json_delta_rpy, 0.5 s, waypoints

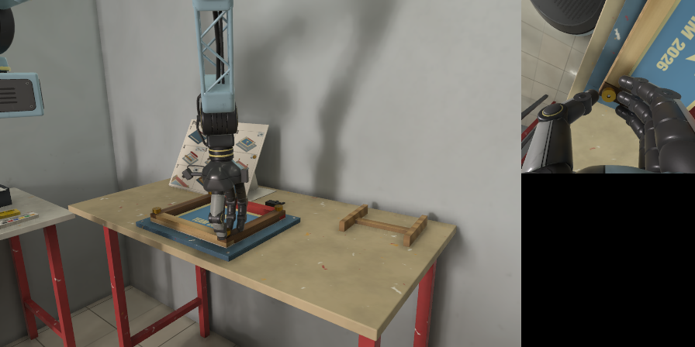R 535 -121 67, 1 1 -100, 69 72 2, 31, tips 0 -28 176, 30 26 178, 0 26 178, -30 26 178. Camera 168 -948 433, 48 84 -25, 86 -50 -2

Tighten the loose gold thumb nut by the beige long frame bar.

{"arm": {"position": {"x": -0.6, "y": 1.1, "z": -0.4}, "rotation": {"roll": 0.1, "pitch": -0.1, "yaw": -38.8}, "grip": 0.13, "thumb": {"thumb_x": 0.0, "thumb_y": 6.9, "thumb_z": 0.0}, "index": {"index_x": 0.0, "index_y": -7.0, "index_z": 0.0}, "middle": {"middle_x": 0.0, "middle_y": -5.0, "middle_z": 0.0}, "ring": {"ring_x": 0.0, "ring_y": -7.0, "ring_z": 0.0}}}
